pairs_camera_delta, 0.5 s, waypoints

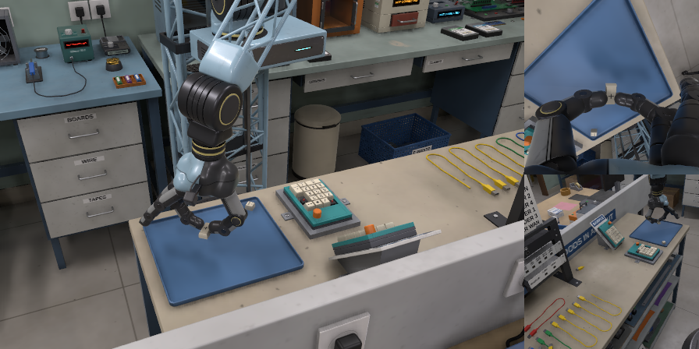R -112 106 981, -9 83 56, -95 -23 19, 10, tips 0 -19 158, 30 115 164, 0 15 160, -30 115 164. Camera 686, 1 -84 -55

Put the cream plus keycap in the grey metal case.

position x=+48 y=-25 z=+24 rotation rx=+0.6 ry=-42.8 rz=-27.7 grip=-3 thumb thumb_x=+0 thumb_y=+1 thumb_z=+0 index index_x=+0 index_y=+0 index_z=+0 middle middle_x=+0 middle_y=-2 middle_z=-1 ring ring_x=+0 ring_y=+1 ring_z=+0
